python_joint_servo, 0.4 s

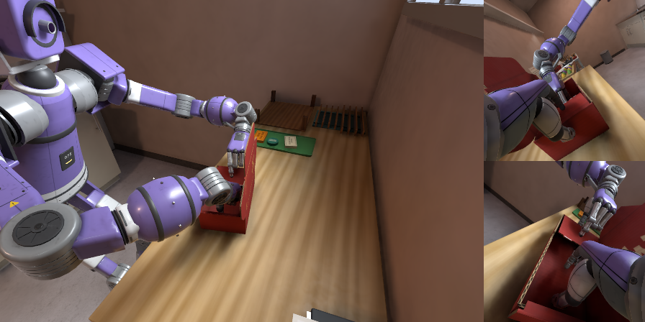R joints 99 26 -84 78 97 -53 -41, 542 10 837, 0 1 -100, 11 99 1, 40, tips 15 9 124, 15 84 125, 7 43 74, -10 40 66. L joints 78 40 -43 74 112 -78 -75, 538 140 891, 0 -37 -93, 0 93 -37, 26, tips 15 -19 125, 14 -78 126, 6 -44 74, -10 -40 66. Torso joints 403. Base. Camera 691 -450 1372, -16 79 -59, 98 19 -2
right.servo_j([1.730, 0.454, -1.470, 1.358, 1.695, -0.927, -0.716])
right.gripper.move(0.040)
right.move_thumb(0.015, 0.009, 0.124)
right.move_index(0.015, 0.084, 0.125)
right.move_middle(0.007, 0.043, 0.074)
right.move_ring(-0.010, 0.040, 0.066)
left.servo_j([1.354, 0.703, -0.757, 1.284, 1.962, -1.355, -1.303])
left.gripper.move(0.026)
left.move_thumb(0.015, -0.019, 0.125)
left.move_index(0.014, -0.078, 0.126)
left.move_middle(0.006, -0.044, 0.074)
left.move_ring(-0.010, -0.040, 0.066)
torso.move(0.403)
base.move(0.000, 0.000, 0.000)

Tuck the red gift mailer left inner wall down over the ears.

right.servo_j([1.709, 0.442, -1.476, 1.333, 1.692, -0.914, -0.735])
right.gripper.move(0.025)
right.move_thumb(0.016, 0.018, 0.124)
right.move_index(0.014, 0.089, 0.125)
right.move_middle(0.007, 0.043, 0.073)
left.servo_j([1.425, 0.721, -0.856, 1.400, 1.774, -1.335, -1.114])
left.gripper.move(0.005)
left.move_thumb(0.016, -0.028, 0.123)
left.move_index(0.016, -0.067, 0.124)
left.move_middle(0.006, -0.044, 0.072)
left.move_ring(-0.010, -0.040, 0.064)
